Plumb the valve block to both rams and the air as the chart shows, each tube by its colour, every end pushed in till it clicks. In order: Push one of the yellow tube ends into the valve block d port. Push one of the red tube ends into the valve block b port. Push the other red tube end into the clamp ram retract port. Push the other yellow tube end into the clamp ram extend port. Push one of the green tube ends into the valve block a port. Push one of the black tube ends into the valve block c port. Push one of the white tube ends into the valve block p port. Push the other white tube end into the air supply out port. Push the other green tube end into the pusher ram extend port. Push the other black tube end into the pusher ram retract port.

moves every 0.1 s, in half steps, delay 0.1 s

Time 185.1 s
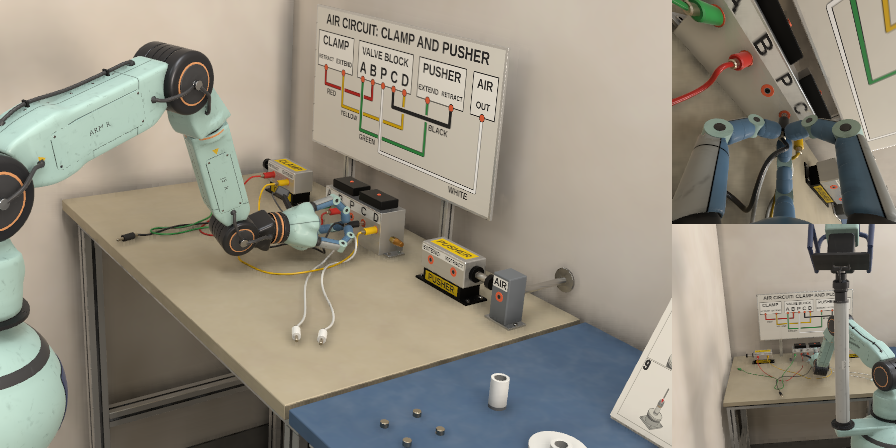C520 R510655679585511552550451429008t500488633i509505632m489507633e437571610

hold
hold
R504500502500500498500t500507496i493496495m509494494
R508502505500500496500t500508495i491495493m511493492
R510502505502500496500t500509494i489494492m513492491
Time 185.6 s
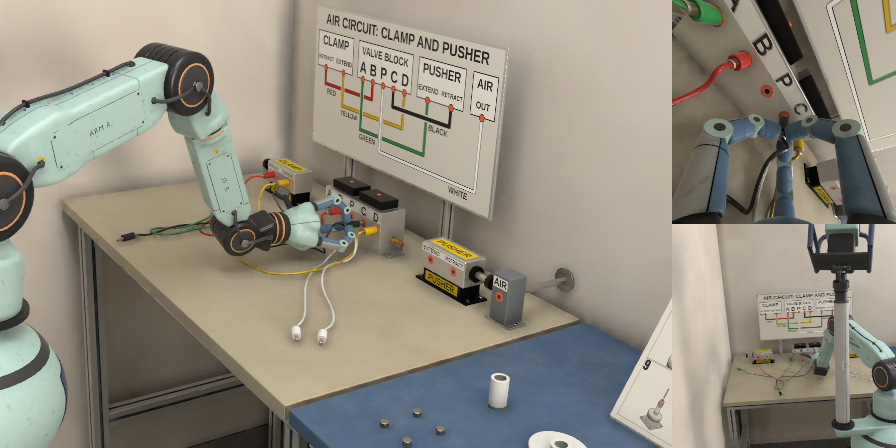C520 R511655679585510552550451429008t500488633i509505632m489507633e437572610

R511502507t500510493i488493491m514491489
R511500507
hold
hold
R508500505
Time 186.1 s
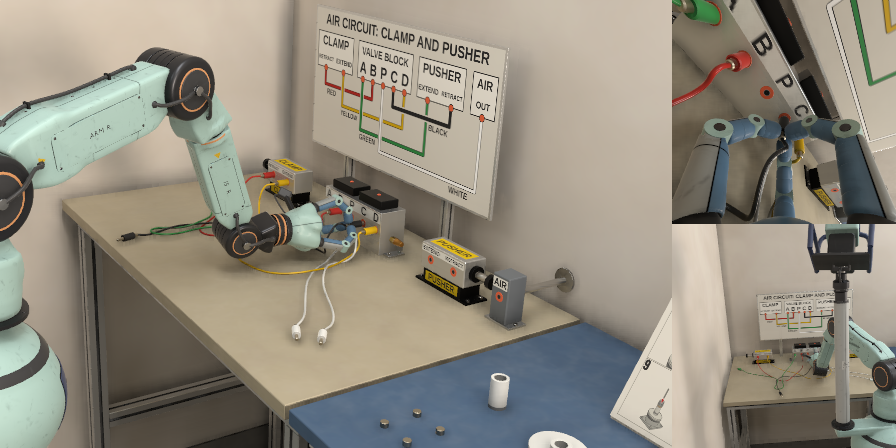C520 R512656680585509552549451428008t500488633i509505631m489507633e438574610

hold
hold
R510500505t500513491i486492488m517490486
R513500507t500518486i479488480m523486478
R515498508t500519485i478487478m524486476
R517498510
